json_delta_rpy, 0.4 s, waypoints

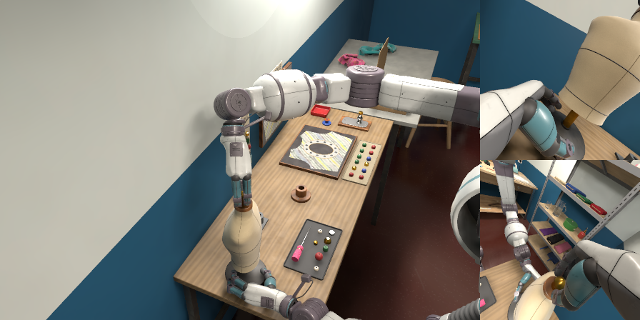R 648 246 1137, 0 1 -100, -58 82 1, 30, tips 22 32 153, 33 82 155, 9 83 154. L 622 263 811, 74 -56 -37, -64 -75 -14, 80, tips 24 -9 154, 30 -108 155, 8 -110 155. Base. Camera 127 926 1919, 48 -63 -61, -81 -59 -4

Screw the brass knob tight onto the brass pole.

{"right": {"position": {"x": -0.5, "y": 1.4, "z": 1.1}, "rotation": {"roll": -0.4, "pitch": 0.3, "yaw": 7.6}, "grip": 0.07, "thumb": {"thumb_x": -0.9, "thumb_y": 2.4, "thumb_z": 0.1}, "index": {"index_x": 0.1, "index_y": -6.0, "index_z": -0.3}, "middle": {"middle_x": 0.0, "middle_y": -7.9, "middle_z": 0.1}}, "left": {"position": {"x": -0.5, "y": 0.8, "z": -4.9}, "rotation": {"roll": -0.1, "pitch": 0.7, "yaw": 0.1}, "grip": 0.66, "thumb": {"thumb_x": -3.1, "thumb_y": 0.3, "thumb_z": -0.2}, "index": {"index_x": 0.0, "index_y": 0.2, "index_z": 0.0}, "middle": {"middle_x": -1.8, "middle_y": 1.7, "middle_z": -0.5}}, "base": {"forward": -0.1, "left": 0.1, "turn_left": 0.0}}
